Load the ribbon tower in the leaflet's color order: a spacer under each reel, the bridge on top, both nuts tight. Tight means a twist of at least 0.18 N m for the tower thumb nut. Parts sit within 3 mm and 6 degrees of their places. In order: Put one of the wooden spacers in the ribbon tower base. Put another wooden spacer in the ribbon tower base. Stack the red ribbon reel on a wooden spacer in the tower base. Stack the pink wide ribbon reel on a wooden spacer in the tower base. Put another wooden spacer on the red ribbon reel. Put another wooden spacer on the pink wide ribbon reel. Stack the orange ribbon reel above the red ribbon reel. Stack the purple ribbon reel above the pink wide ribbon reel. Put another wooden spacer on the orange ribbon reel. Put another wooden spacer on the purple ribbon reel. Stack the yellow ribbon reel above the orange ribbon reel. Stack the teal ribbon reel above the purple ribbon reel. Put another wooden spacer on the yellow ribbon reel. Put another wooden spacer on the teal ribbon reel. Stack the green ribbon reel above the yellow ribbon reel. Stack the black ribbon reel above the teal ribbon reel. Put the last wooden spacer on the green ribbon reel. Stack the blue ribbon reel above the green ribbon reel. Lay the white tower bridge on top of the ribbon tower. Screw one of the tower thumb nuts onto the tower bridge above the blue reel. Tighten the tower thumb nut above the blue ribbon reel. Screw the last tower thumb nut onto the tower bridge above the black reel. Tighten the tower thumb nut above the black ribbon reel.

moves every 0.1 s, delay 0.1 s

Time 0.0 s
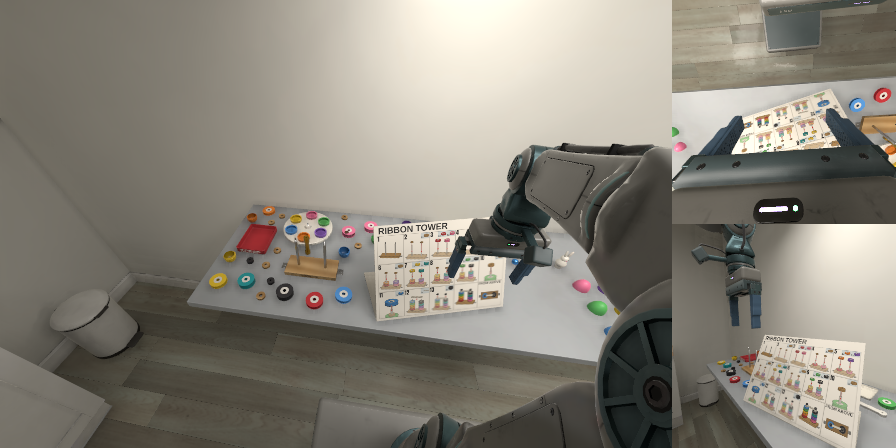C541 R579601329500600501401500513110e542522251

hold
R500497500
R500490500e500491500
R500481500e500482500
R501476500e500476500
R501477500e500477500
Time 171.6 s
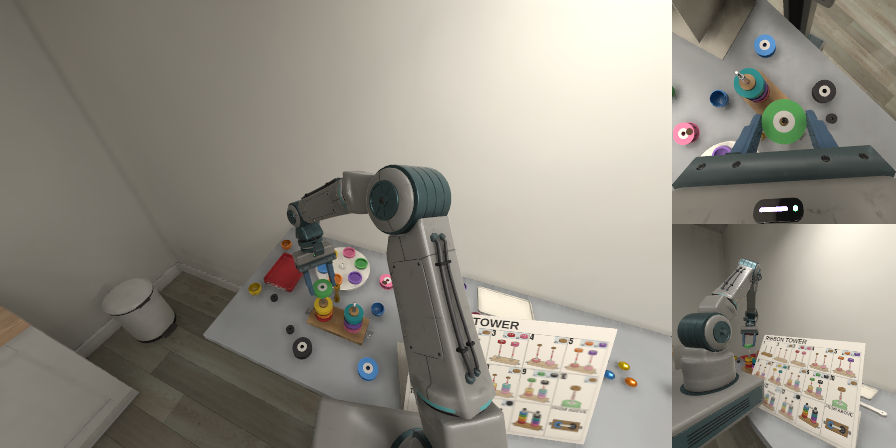C541 R495654358521589459411500454057e532553327

R500505500
R501505500
R501505500
R500505500
R500505500
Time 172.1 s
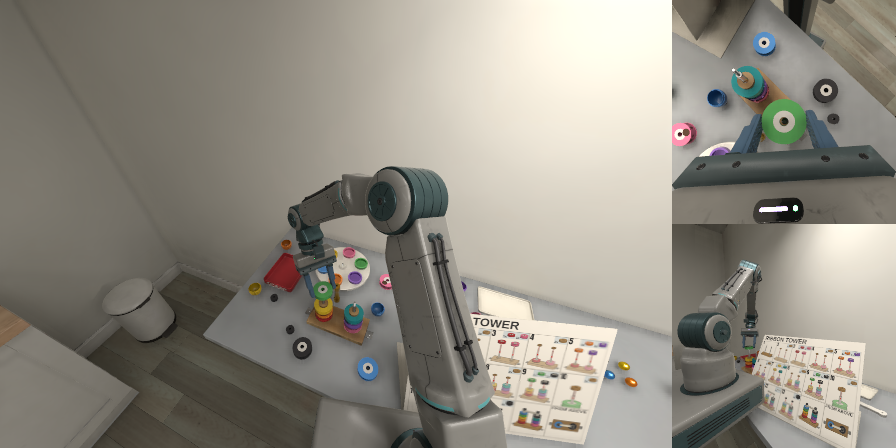C541 R496656358521589459411500454057e531554327

R500505500
R500505500
R500504500
R500504500
R500503500
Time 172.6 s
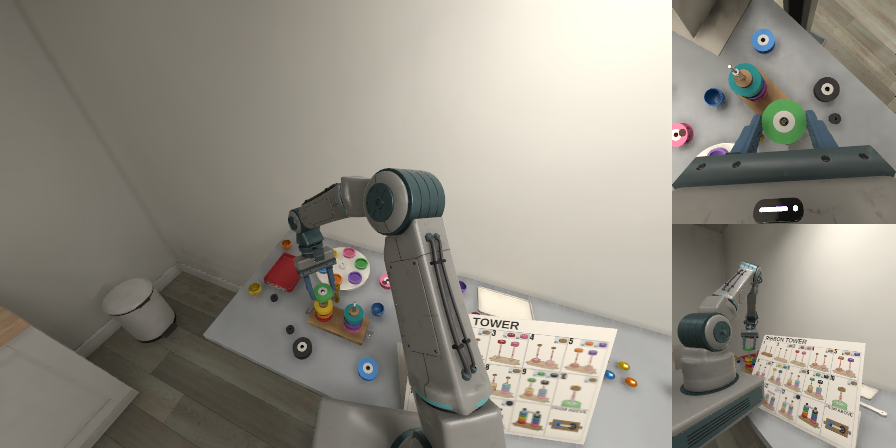C541 R495659358521589459411500454057e531555328

R500503500
R500501500
hold
hold
R500506500
R500514500
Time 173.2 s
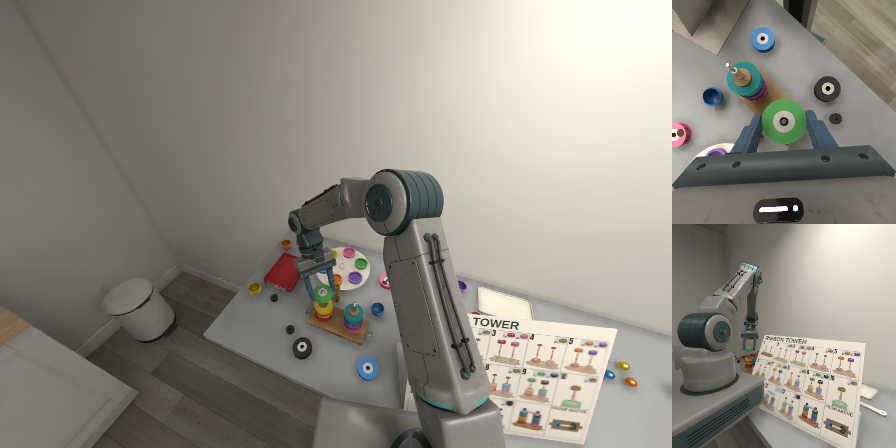C541 R495660358521589459411500454057e531556329

R501520500
R501521500
R500517499501500500500
R500512499
hold
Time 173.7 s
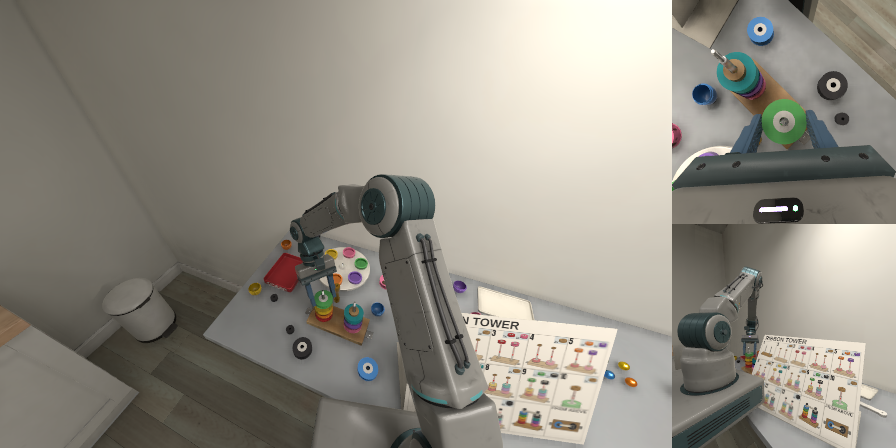C541 R496668358521589459411500454057e529560332

hold
R500500500
R500500500
hold
hold
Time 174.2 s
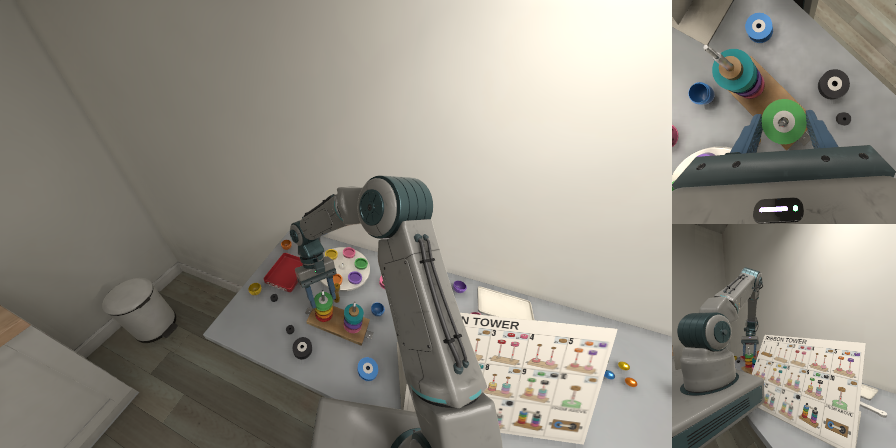C541 R496670358521589460411500454057e529560332

R500500500500500500515
R500500500500500500513
hold
hold
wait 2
R500496500
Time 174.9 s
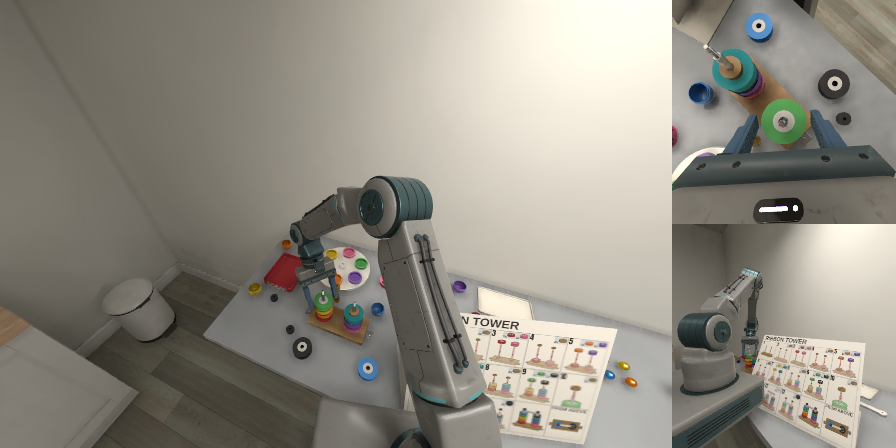C541 R496670358521589460411500454070e529560332

R500489500
R500483495
R500482485
R497484473500498500500
R491487462500497500500
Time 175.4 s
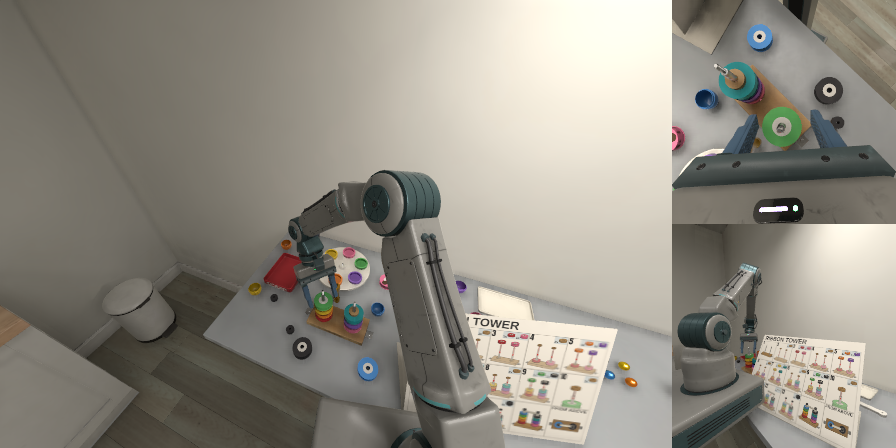C541 R495664354521589460411500454070e530556329

R485494458499495500500
R481503460499495500500
R480515468500495500500e486503499
R479526475500496500500
R481534483500497500500
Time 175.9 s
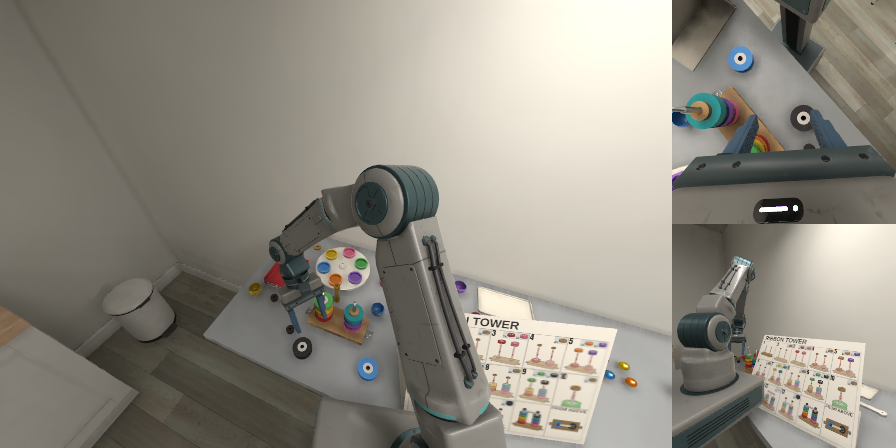C541 R487665336524589462415500447070e526550323

R484537491500498500500
R488533498500499500500
R492525501
R496515502
R499507501
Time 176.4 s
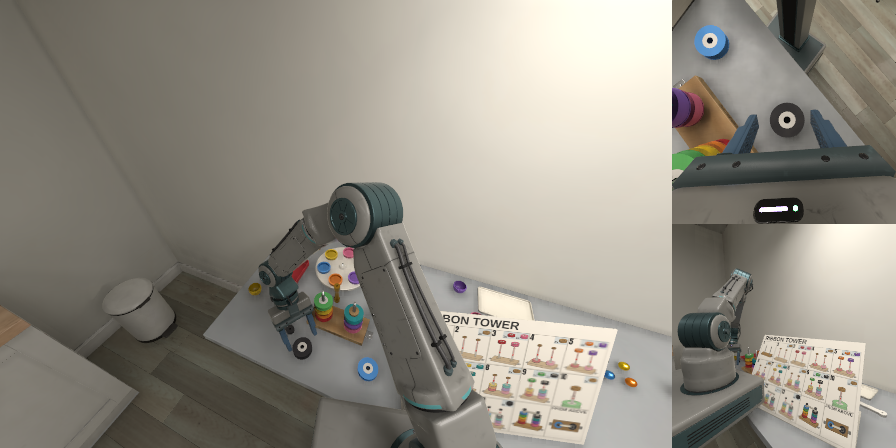C541 R480681333525589462417500445070e517561329

hold
hold
hold
R499508499
R499517498
R499522498
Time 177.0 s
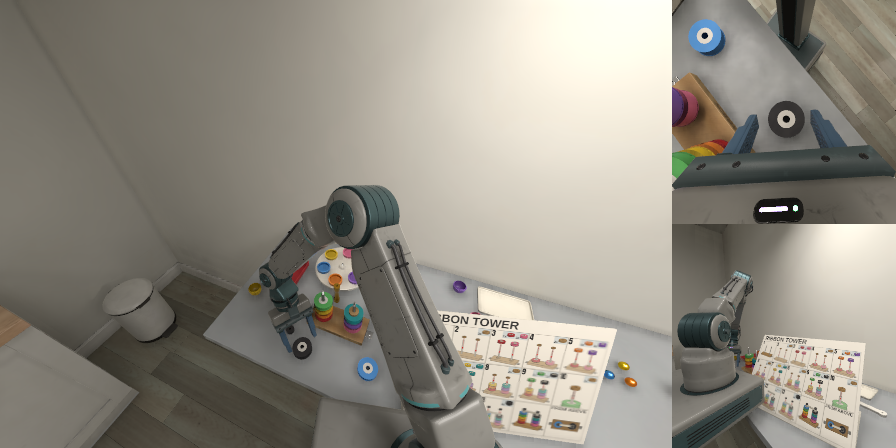C541 R480684333525589462417500445070e516563330

R499521499
R499516500
R500512500
R500506500
hold
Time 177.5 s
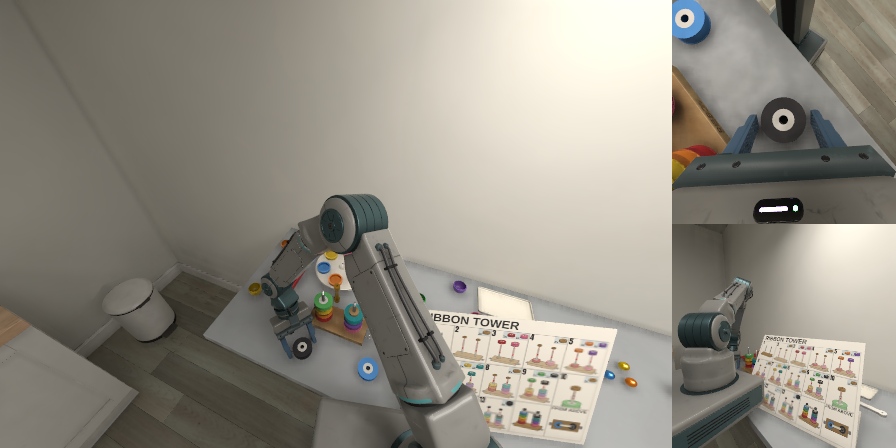C541 R480692332525589462417500445070e513569333

R500500500
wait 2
R500500500500500500460
R500500500500500500460
R500500500500500500460
R500500500500500500490
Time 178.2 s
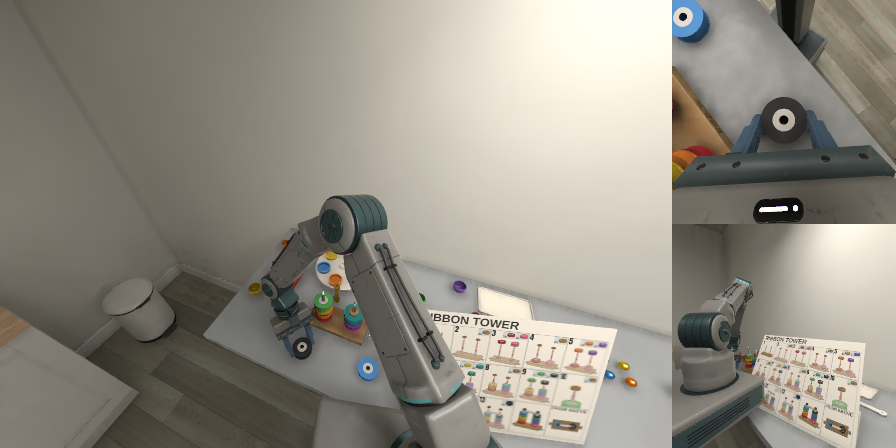C541 R480693332525589462417500445056e512569333

R501499500500500500490
R501499500500500500490
R501494500
R500485500
R503472501
R507461503500501500500
R514454507500503500500
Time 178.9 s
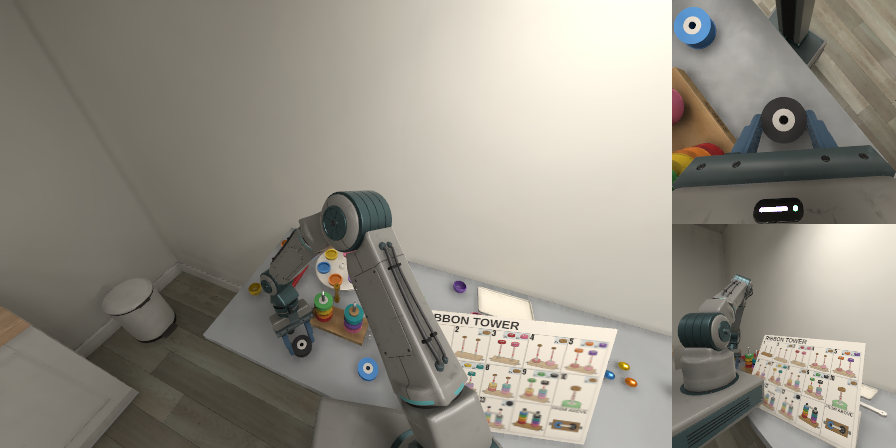C541 R480687332525589462417500445056e514565331

R522451509499504500500
R529452512499505500500
R534456513499507500500e534472483
R538460515500508499500e534476483
R541465516500509499500e532479483
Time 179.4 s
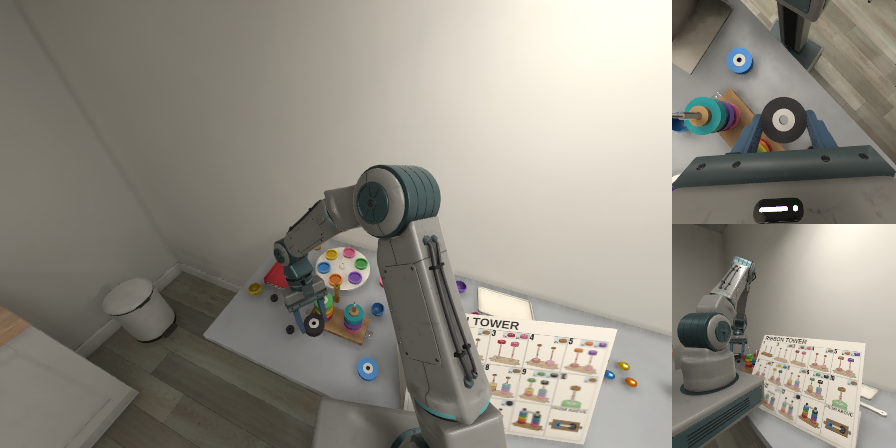C541 R492664337522589461413500451056e528549322

R544470518500510500500
R547477519499510500500
R542487518499509500500
R531498514500506499500
R517505508500504499500
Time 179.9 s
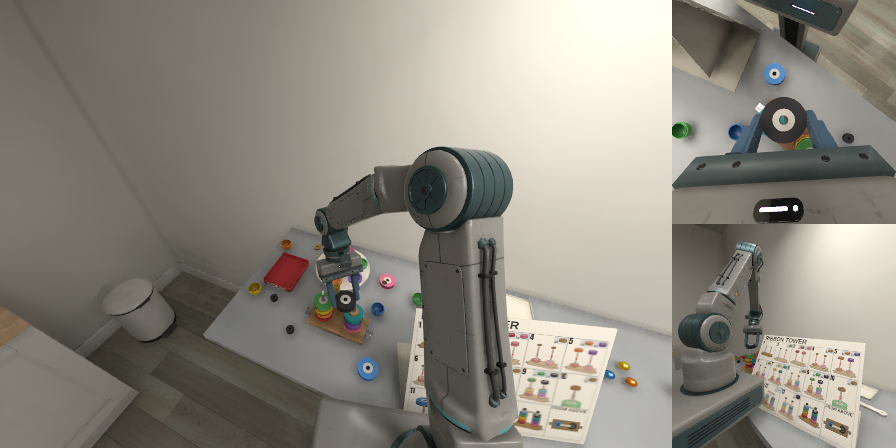C541 R512650345515589457406500465056e543541316

R507507504
R503506502
hold
hold
R500500500
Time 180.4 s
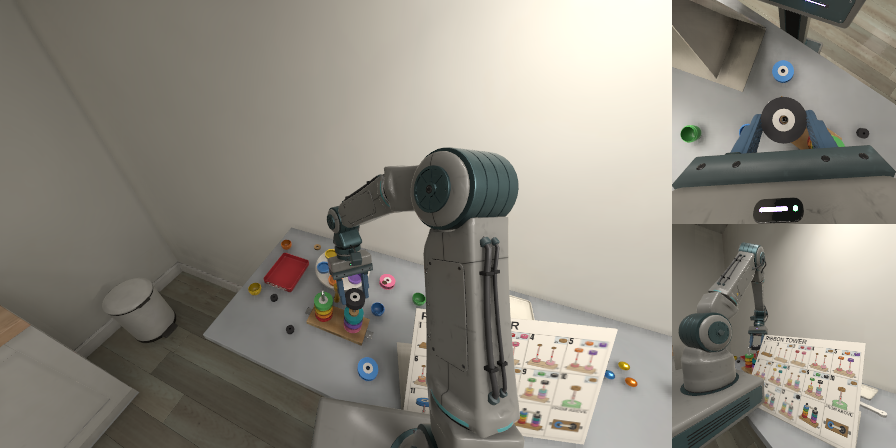C541 R518652349514589457405500470056e545542317

hold
R500501500
R500502500
R501504501
R501506501
R500506501
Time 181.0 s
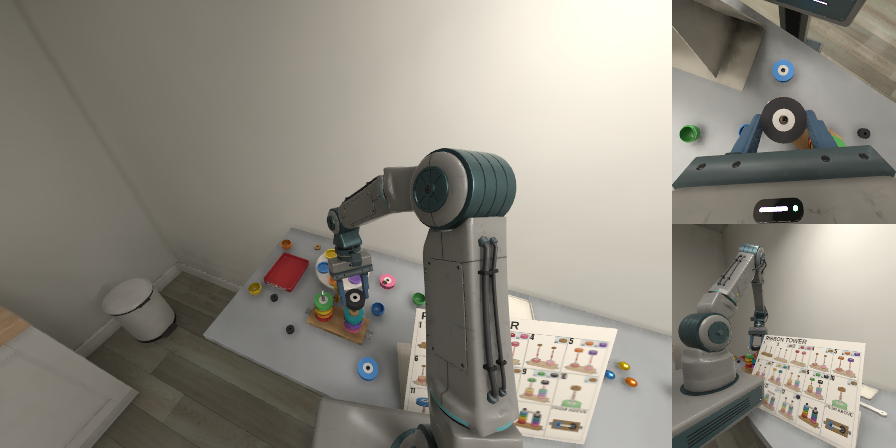C541 R518653349514589456405500470056e545543318

R500505500
R500505500
R500505500
R500505500
R500505500
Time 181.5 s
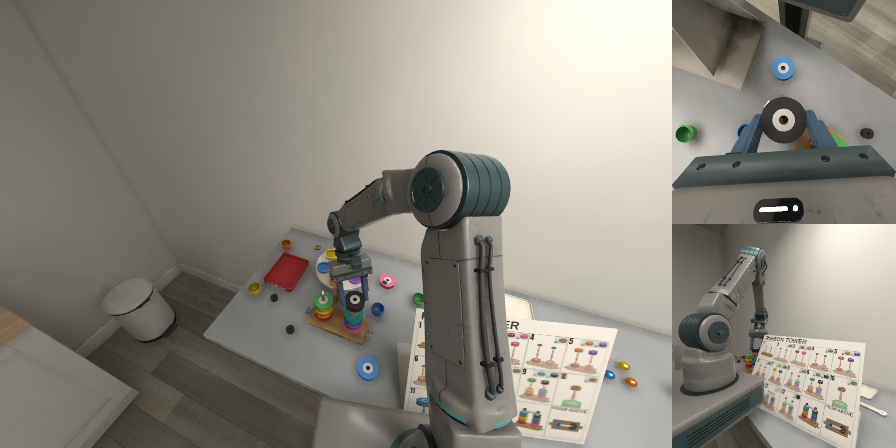C541 R518656349514589457405500470056e544544319

R500505499
R500505499
R500504500
R500504500
R500503500
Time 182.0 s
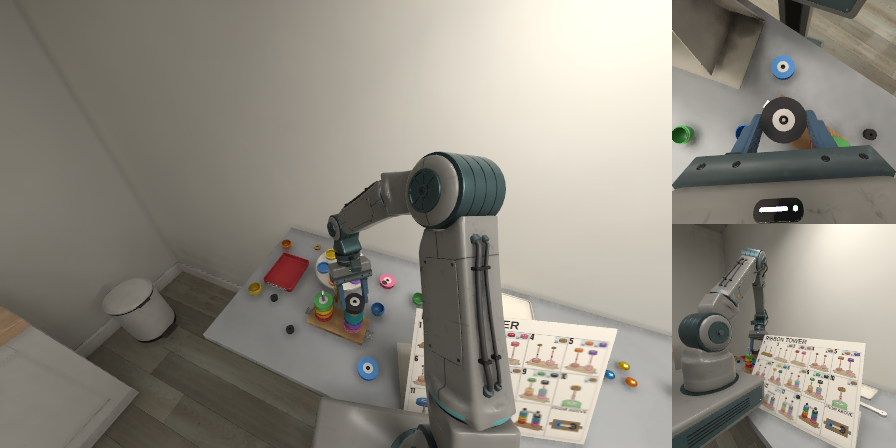C541 R518659349514589457405500470056e544545321

R500502500
hold
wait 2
R500508500
R500515499
R500516499
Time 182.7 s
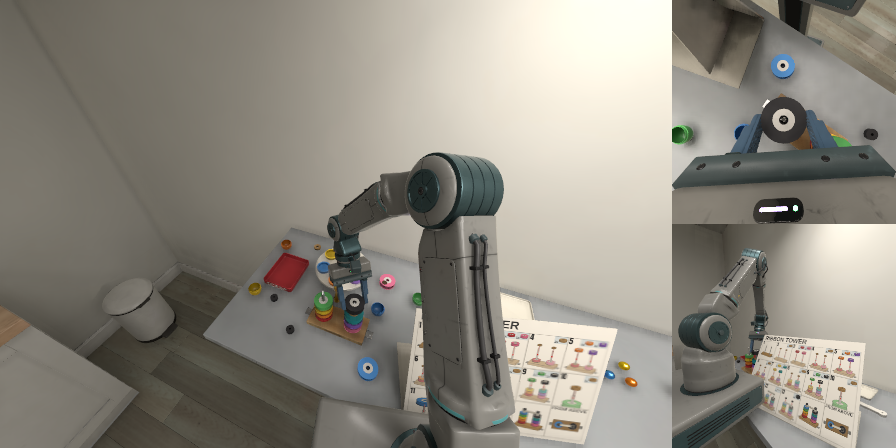C541 R518659349514589457405500470056e544546322

R500511500
R501506500
hold
hold
hold
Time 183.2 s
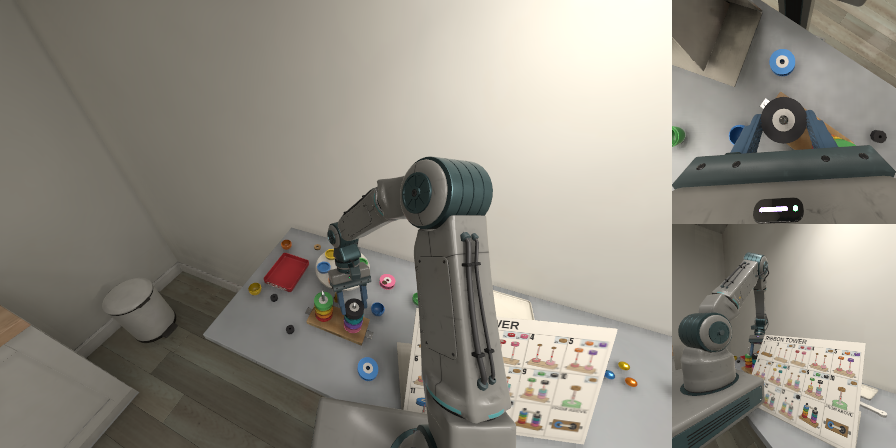C541 R518665349514589457405500470056e543549324

R500500500500500500514
R500500500500500500512
hold
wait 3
R500494500
R500485500
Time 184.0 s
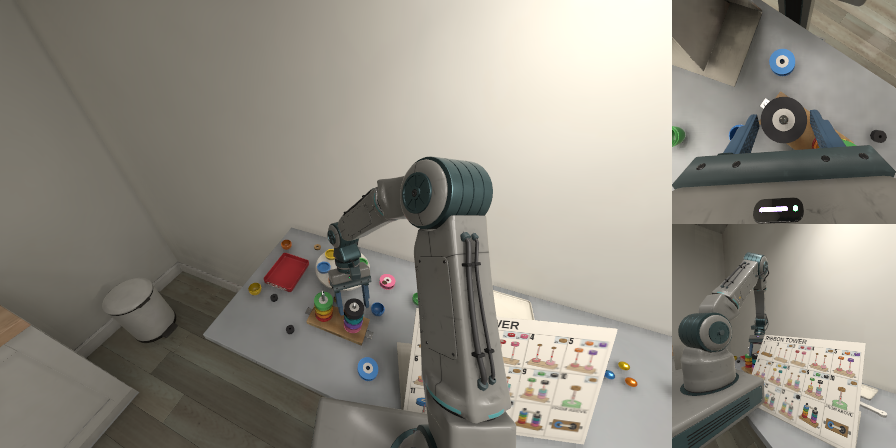C541 R518665349514589457405500470068e543549324

R499481503500498501500
R497486509500495500500
R493494517500490500500
R490500525500485500500
R489503529500481500500
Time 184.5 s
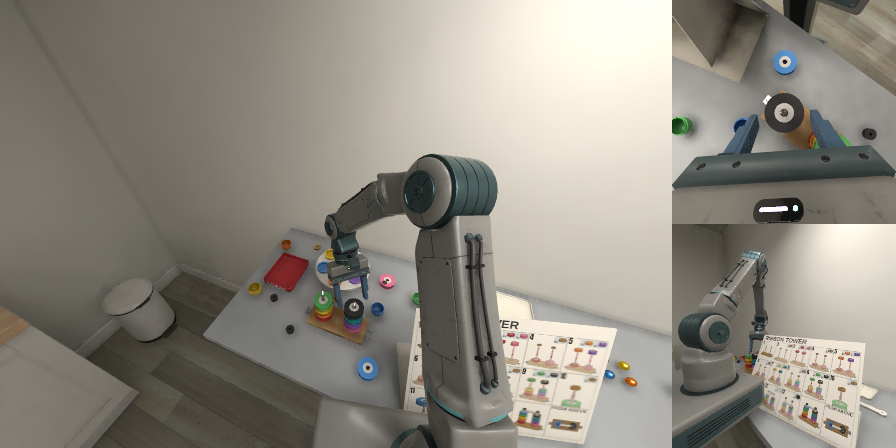C541 R517659352517589458407500463068e543547323

R489505531500480500500
R489506531500480500500
R489506530500479500500
R490506529500479500500
R490506530501480500500
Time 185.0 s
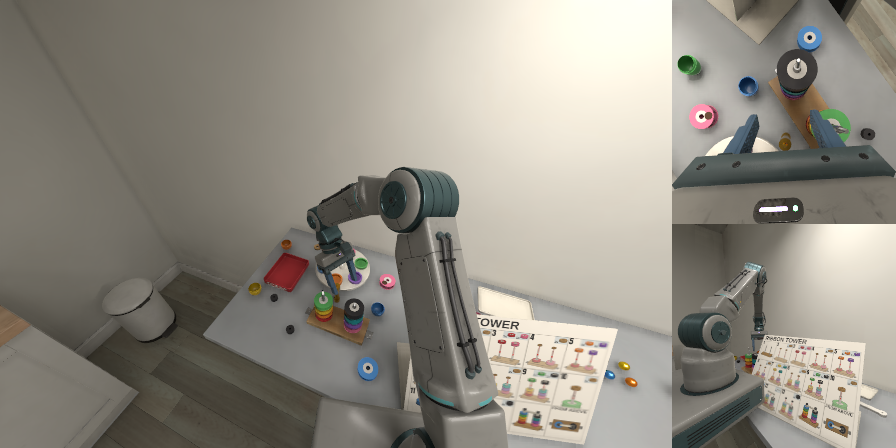C541 R512661367530589465425500434068e536557331

R490507530501480501500
R490507530500480501500
R490507529500479500500
R490507529501479500500
R490507529501480500500
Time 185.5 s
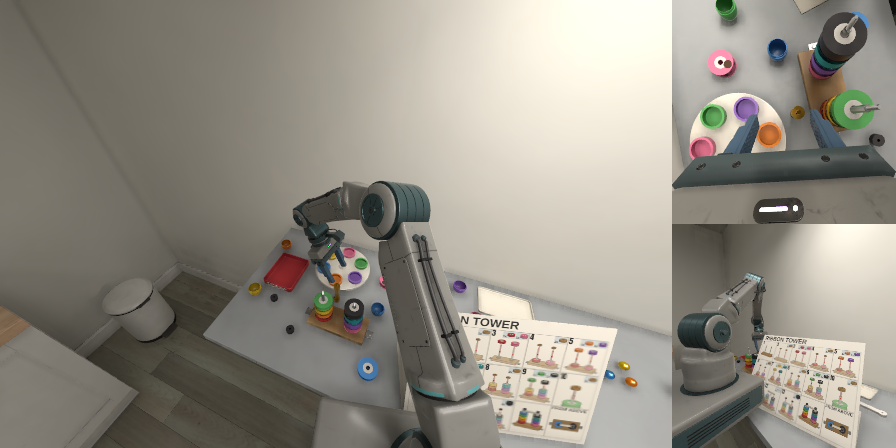C541 R506665383540589478453499412068e530566337

R491507529500480500500
R491508530500480500500
R490508530501479500500
R490507529501479501500
R490507528500480501500
